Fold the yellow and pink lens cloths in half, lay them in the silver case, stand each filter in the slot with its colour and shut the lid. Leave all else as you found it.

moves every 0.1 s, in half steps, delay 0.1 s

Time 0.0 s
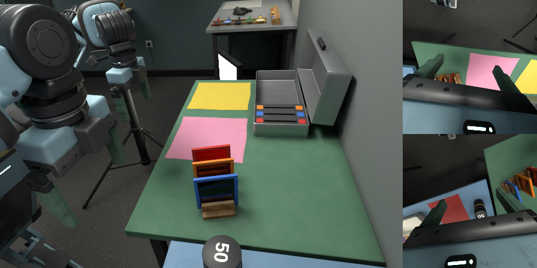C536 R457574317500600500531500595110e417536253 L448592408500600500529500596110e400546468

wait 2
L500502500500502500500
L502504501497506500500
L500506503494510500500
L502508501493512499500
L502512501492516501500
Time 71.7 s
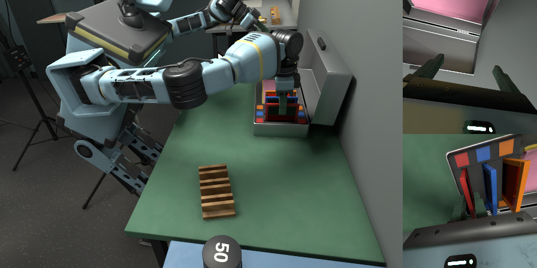C536 R557618431504600499519500598019e487570395 L564584522575565486519500598109e507577600

hold
hold
R500484500 L515494473
R500468500 L530486444
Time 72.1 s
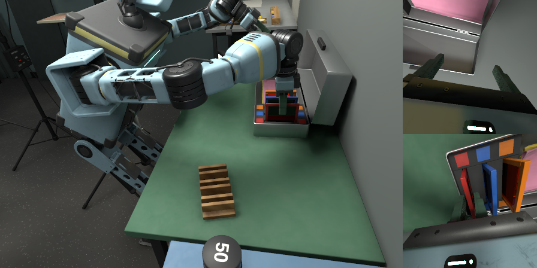C536 R557616431504600499519500598019e487570395 L566583518575565485519501598109e508577598

R500454500 L540480421
R497450497 L546476410
R481450491 L548476409501502498500
R458454482e473472461 L545476415e522472413
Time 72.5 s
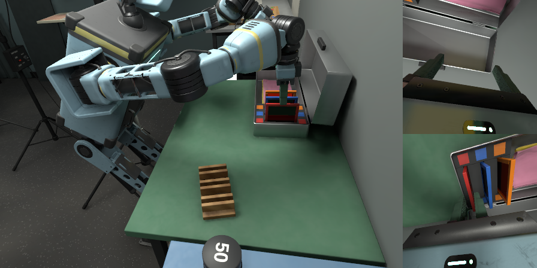C536 R554605429504600499519500598019e486565395 L576579499575565485519500598109e516573579

R430464468 L538480429
R411476459 L527482444
R401482456 L524488454
R398482456 L525488456
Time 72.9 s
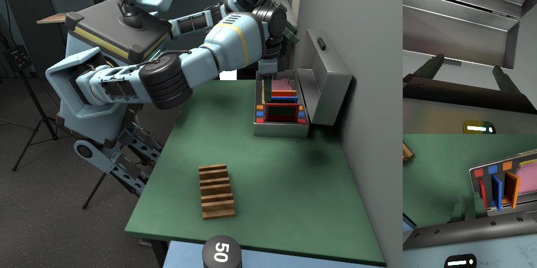C536 R538600422505600499519500598019e474562378 L581576488575565485519500598109e519569564

R401482456 L525488456
R401482456 L524486454
R401482456e421496442 L522486456
R405484457 L521488457
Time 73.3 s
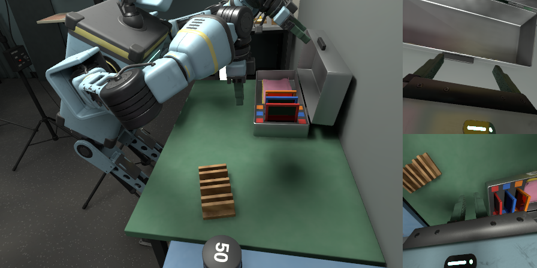C536 R513595411505600499519500598019e457561364 L587573477575565485519500598109e519567553

R423486467 L519490466
R446490477 L513492476
R472496489 L508498488
R490498496
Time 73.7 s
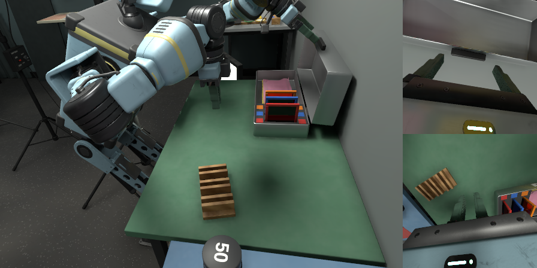C536 R503594407505600499519500598019e447562357 L590571472575565485520500598109e518565545

R500500500
hold
L500500500500500500494
L510510498
